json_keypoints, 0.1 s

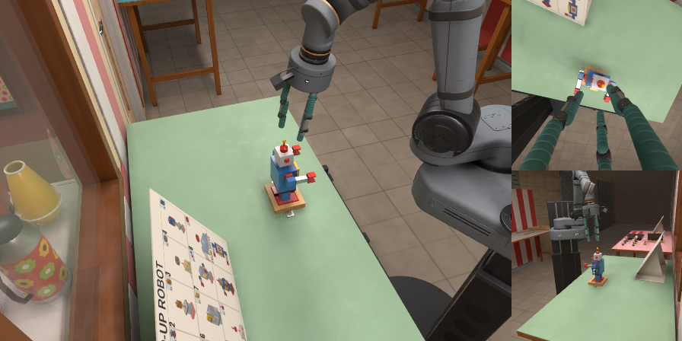R 456 206 285, 14 5 -99, 86 49 15, 55. Base. Camera -5 807 881, 50 -50 -71, -72 -69 -3
{"arm": {"points": [438.9, 199.8, 403.7, 423.5, 187.7, 279.4, 488.2, 224.9, 290.7]}, "base": [0.0, 0.0, 0.000]}

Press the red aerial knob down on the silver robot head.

{"arm": {"points": [398.6, 180.9, 415.0, 385.9, 162.9, 284.6, 472.7, 225.3, 314.9]}}
